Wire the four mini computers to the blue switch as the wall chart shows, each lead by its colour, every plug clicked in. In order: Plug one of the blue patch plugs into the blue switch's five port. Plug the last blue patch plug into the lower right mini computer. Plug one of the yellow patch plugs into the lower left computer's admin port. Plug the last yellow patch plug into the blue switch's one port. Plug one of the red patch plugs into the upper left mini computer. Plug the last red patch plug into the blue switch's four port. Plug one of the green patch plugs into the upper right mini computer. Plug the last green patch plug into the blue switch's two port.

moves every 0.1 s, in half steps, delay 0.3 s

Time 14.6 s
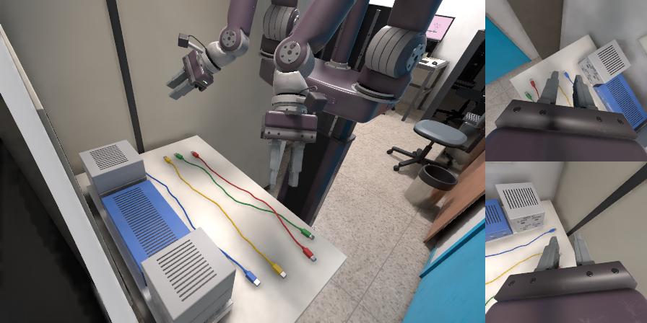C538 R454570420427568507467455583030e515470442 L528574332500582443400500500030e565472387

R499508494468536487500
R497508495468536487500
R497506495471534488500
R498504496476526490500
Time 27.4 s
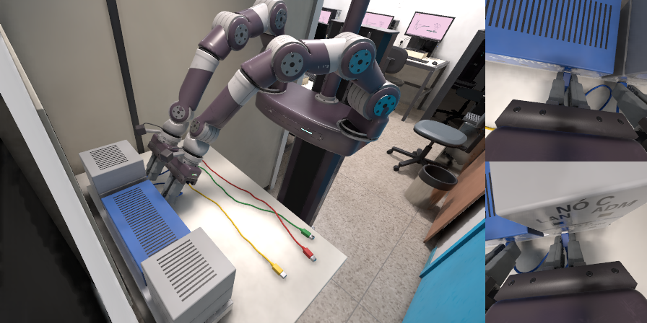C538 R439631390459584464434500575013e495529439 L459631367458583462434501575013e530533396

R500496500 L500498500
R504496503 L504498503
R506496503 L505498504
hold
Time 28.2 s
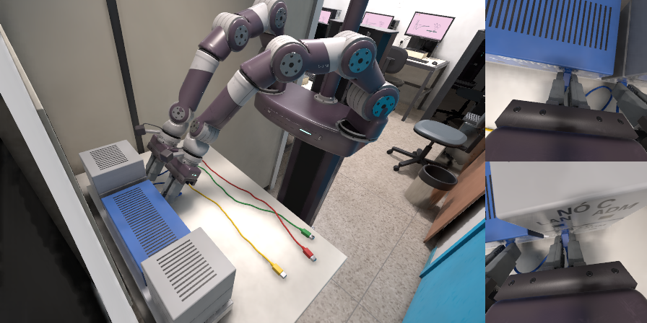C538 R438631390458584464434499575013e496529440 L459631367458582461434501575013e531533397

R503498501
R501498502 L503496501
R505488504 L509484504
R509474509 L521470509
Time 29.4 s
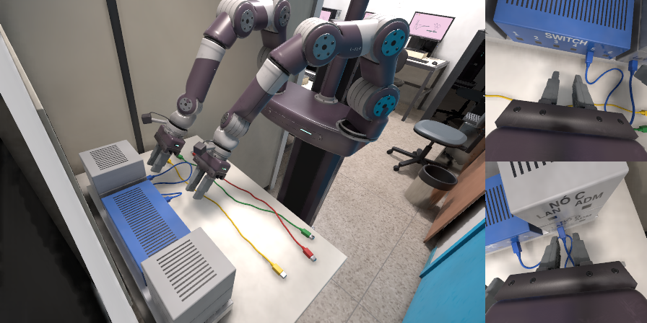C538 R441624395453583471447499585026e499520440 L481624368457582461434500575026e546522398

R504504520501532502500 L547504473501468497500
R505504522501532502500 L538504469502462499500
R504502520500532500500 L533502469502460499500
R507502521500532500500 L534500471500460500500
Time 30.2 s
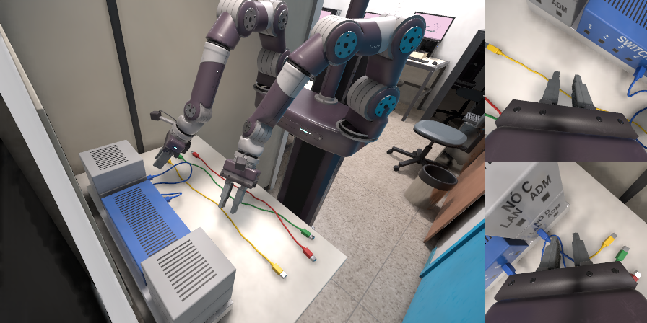C538 R443626403444583496492499600026e499518433 L505626357476582449409500542026e555520397

R506500520501532502500 L532500471500462500500
R507502521501532502500 L533500473500462500500
R506500520500532500500 L533500473502460499500
R509502520500532500500 L532500474502462499500
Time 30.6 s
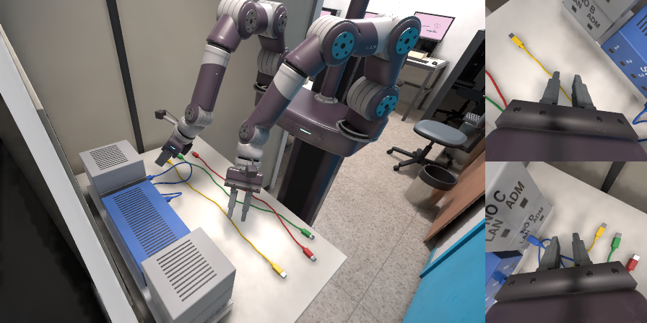C538 R444626408444582510516499599026e500519430 L511626350491583445401500516026e553520394

R508502519500532500500 L532500474499462498500
R509502520500530500500 L533500476499462498500
R509502520500530500500 L533500476500462500500
R509502520501532502500 L532500474500462500500
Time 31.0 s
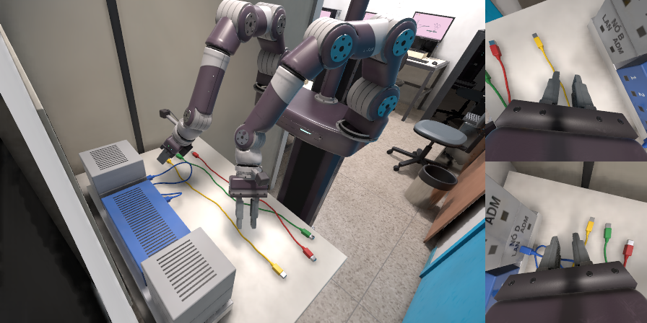C538 R445627412447582523539499592026e499520427 L518627344507584446401500487026e550521390

R509500520501532502500 L533500476502462499500
R509502520500532500500 L533502476502462499500
R508502519500530500500 L531500477500462500500
R508502519500530500500 L529500478500464500500
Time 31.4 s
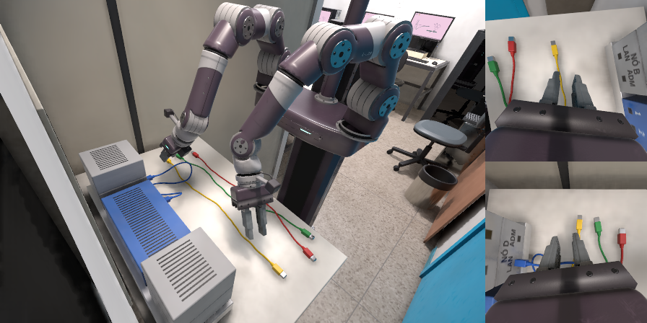C538 R447628416454582535560500580026e498522426 L524627339523584450409501459026e549523386

R507500517500526500500 L526500481500470500500
R507500512500518500500 L522500486500476500500
R504500507500510500500 L512498493500486500500
R502498504
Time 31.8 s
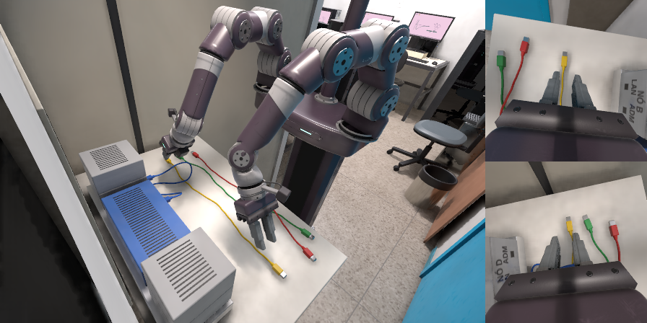C538 R448628420462582544576500565026e497524425 L531628333535584459423501436026e548525380

hold
hold
R496512509500496500500 L507512496500502500500
R489526517501492502500 L514528488500504500500
R483538523501488502500 L520540482500504500500
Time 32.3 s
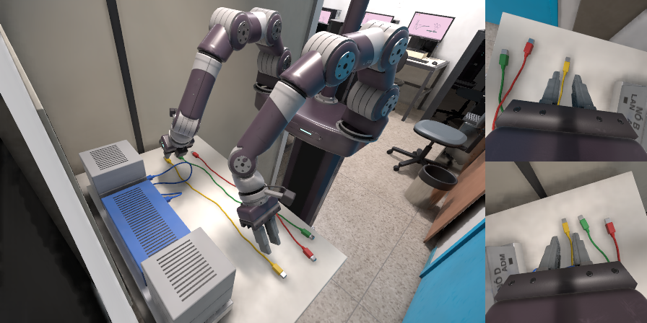C538 R449628421465582546580500560026e496525425 L533628332539584462429501429026e548526377

R480542526500488500500 L523546479500504500500
R481536524500490500500 L520542482498504501500
R487528518500492500500 L516530487498504501500
R491520514 L512520493
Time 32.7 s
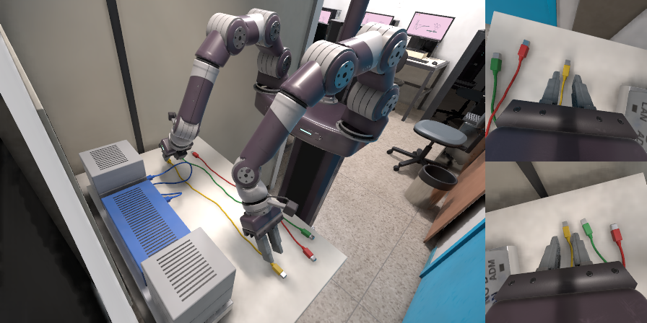C538 R446635424462581545576500565026e494528426 L535634329538584462428502431026e548530375

R496512509 L509512495
R498506505 L505506497
hold
hold
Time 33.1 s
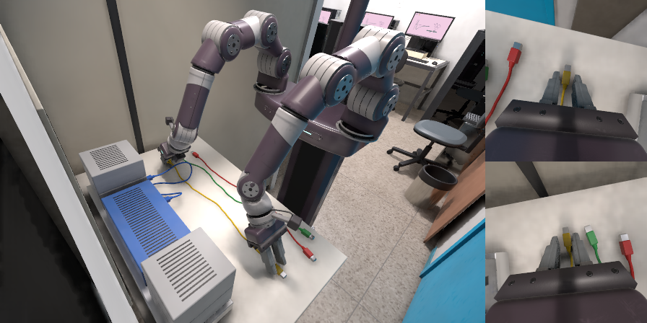C538 R443641428461581543573499568026e491533427 L538641326537584461426501433026e548535372

R503498501500500500474 L501498502500500500474
hold
hold
hold
hold
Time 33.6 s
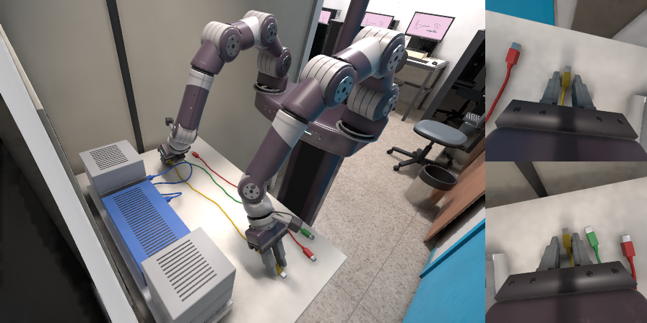C538 R443641428461581543573499568015e490534427 L539642326537584461426501433015e548536372

hold
R503488501 L501488502
R508476498500496500500 L498478501500504500500e509488509
R525466496500488500500 L494472501500512500500
R543460495500482500500 L491470500500520500500
R559458491500474500500 L490474498500528500500
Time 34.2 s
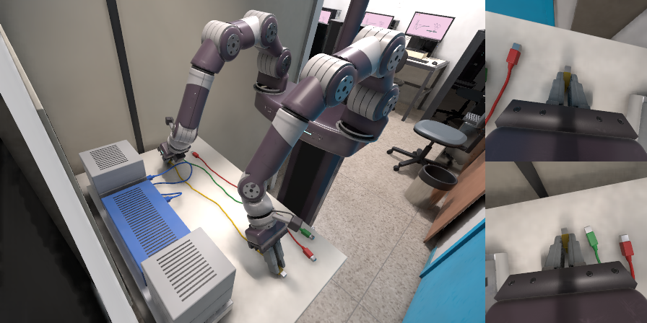C538 R443640428461581543573499568013e490533427 L538640326537584461426501433013e549535372

R569462488500466500500 L486480496500534500500
R569466477500464500500 L486482496500536500500
R564472463502464499500 L485482497500538500500
R557478449502464499500 L485482497500538500500
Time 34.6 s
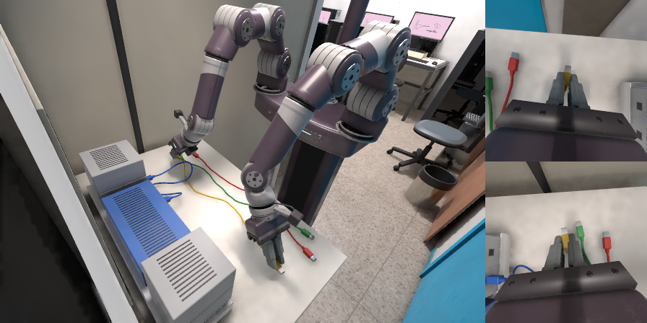C538 R453632426454581535560500580013e498524428 L536635325530584455416501447013e551530374

R553480433499464498500 L482482496501538502500
R551482430499464498500 L485482497501538502500
R550482428500462500500 L485482497498536501500
R550482428500462500500 L485482497498536501500
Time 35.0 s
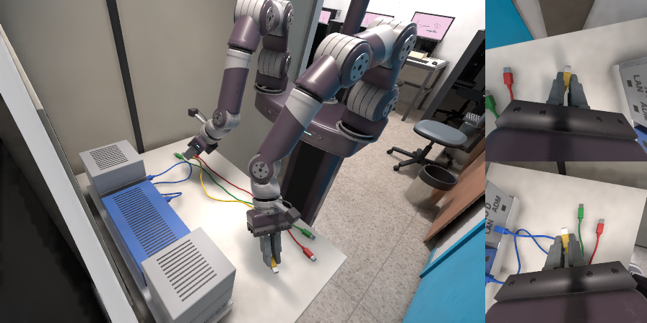C538 R466626417446581522537499593013e510516428 L533631324516584449404502472013e554526377

R552482427499464498500 L484480500500538500500
R548486425499464498500 L484480500500538500500
R543492423499462498500 L484482500500538500500
R535504420499462498500 L484488500501538502500
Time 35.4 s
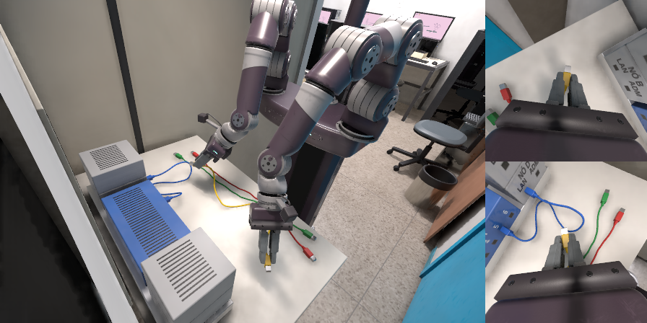C538 R476623401442581507510499599013e520514426 L529628323501584446400501500013e559522378

R526512416498462501500 L482496500501538502500
R522516414498462501500 L482504500500536500500
R522516414497462499500e503526467 L482510500500538500500
R520516414499462498500e500524466 L482510500500538500500
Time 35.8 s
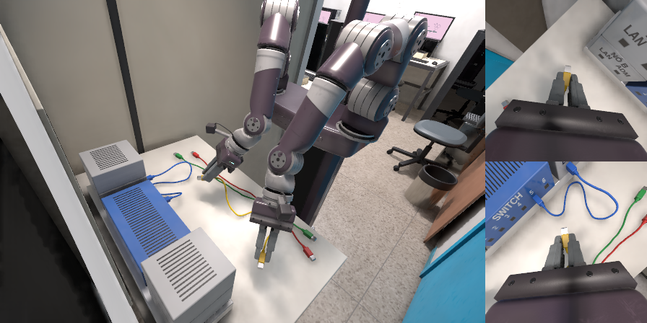C538 R484622384443581492484498599013e525514422 L525625323486584448404501528013e563520379

R520518414499462498500 L482510500500538500500
R520518414497462499500 L483512502501536502500
R520516419497464499500 L483512502501534502500
R520514431497468499500 L488510502498530501500
